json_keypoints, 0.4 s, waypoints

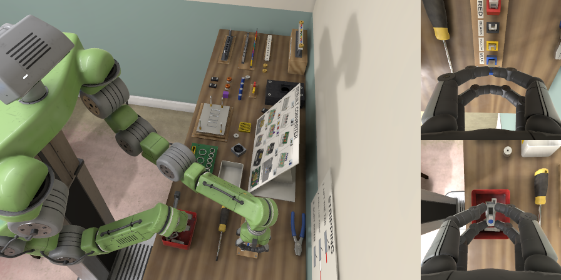R 345 -11 944, 0 42 -91, 100 0 0, 10, tips 19 -13 145, 18 13 146, -18 13 146, -18 -14 146. L 608 -43 919, 0 0 -100, 100 0 0, 1, tips 18 8 130, 18 -8 131, -18 -5 131, -18 4 130. Base. Camera 541 -468 1990, -11 62 -78, 98 18 0
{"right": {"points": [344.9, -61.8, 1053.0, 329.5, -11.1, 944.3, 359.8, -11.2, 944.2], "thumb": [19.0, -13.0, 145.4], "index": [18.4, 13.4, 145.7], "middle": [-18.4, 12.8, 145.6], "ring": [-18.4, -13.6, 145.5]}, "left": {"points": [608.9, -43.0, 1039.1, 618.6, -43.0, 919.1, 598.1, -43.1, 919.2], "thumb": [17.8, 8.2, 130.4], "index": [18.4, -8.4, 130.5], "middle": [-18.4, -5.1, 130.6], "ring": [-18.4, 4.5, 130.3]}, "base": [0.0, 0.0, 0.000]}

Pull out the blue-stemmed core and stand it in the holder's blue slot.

{"right": {"points": [344.4, -61.1, 1010.6, 334.3, -10.4, 901.8, 354.5, -10.4, 901.8], "thumb": [19.0, -14.1, 145.4], "index": [18.4, 14.4, 145.7], "middle": [-18.4, 13.9, 145.6], "ring": [-18.4, -14.7, 145.5]}, "left": {"points": [608.5, -41.8, 1024.7, 618.0, -41.7, 904.7, 598.0, -41.7, 904.8], "thumb": [18.1, -6.7, 118.6], "index": [19.4, 11.8, 116.4], "middle": [-18.4, 18.0, 112.9], "ring": [-18.4, -17.9, 112.9]}, "base": [0.0, -0.1, 0.000]}
